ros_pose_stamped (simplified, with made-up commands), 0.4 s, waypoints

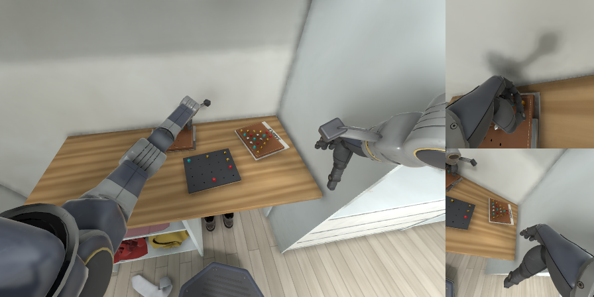R 388 -182 297, 0 0 -100, 100 2 0, 96, tips 15 -12 123, 21 106 124, 4 106 125, -13 107 122, -28 104 102. L 731 331 23, 2 0 -100, -67 -74 -2, 0, tips 18 -38 104, 20 -51 104, 7 -44 72, -10 -40 64, -21 -39 58. Base. Camera 106 13 620, 65 13 -75, 19 -98 0
right_pose: {position: {x: 0.3876, y: -0.1822, z: 0.2968}, orientation: {x: -0.701, y: -0.713, z: -0.002, w: 0.002}}
right_gripper: {position: 0.0960}
right_thumb: {thumb_x: 0.0149, thumb_y: -0.0121, thumb_z: 0.1231}
right_index: {index_x: 0.0211, index_y: 0.1057, index_z: 0.1242}
right_middle: {middle_x: 0.0039, middle_y: 0.1063, middle_z: 0.1253}
right_ring: {ring_x: -0.0125, ring_y: 0.1067, ring_z: 0.1216}
right_little: {little_x: -0.0282, little_y: 0.1044, little_z: 0.1022}
left_pose: {position: {x: 0.7310, y: 0.3308, z: 0.0230}, orientation: {x: -0.934, y: 0.357, z: -0.010, w: 0.004}}
left_gripper: {position: 0.0000}
left_thumb: {thumb_x: 0.0175, thumb_y: -0.0379, thumb_z: 0.1044}
left_index: {index_x: 0.0203, index_y: -0.0505, index_z: 0.1039}
left_middle: {middle_x: 0.0065, middle_y: -0.0436, middle_z: 0.0715}
left_ring: {ring_x: -0.0095, ring_y: -0.0401, ring_z: 0.0636}
left_little: {little_x: -0.0214, little_y: -0.0392, little_z: 0.0578}
base: {forward: 0.0000, left: 0.0000, turn_left: 0.000}

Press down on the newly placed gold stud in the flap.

right_pose: {position: {x: 0.3903, y: -0.1809, z: 0.2968}, orientation: {x: -0.701, y: -0.713, z: 0.000, w: 0.002}}
left_pose: {position: {x: 0.7277, y: 0.3272, z: 0.0454}, orientation: {x: -0.933, y: 0.361, z: 0.001, w: 0.000}}
left_gripper: {position: 0.0114}
left_thumb: {thumb_x: 0.0174, thumb_y: -0.0288, thumb_z: 0.1060}
left_index: {index_x: 0.0168, index_y: -0.0665, index_z: 0.1079}
left_middle: {middle_x: 0.0065, middle_y: -0.0436, middle_z: 0.0740}
left_ring: {ring_x: -0.0095, ring_y: -0.0401, ring_z: 0.0656}
left_little: {little_x: -0.0214, little_y: -0.0392, little_z: 0.0593}
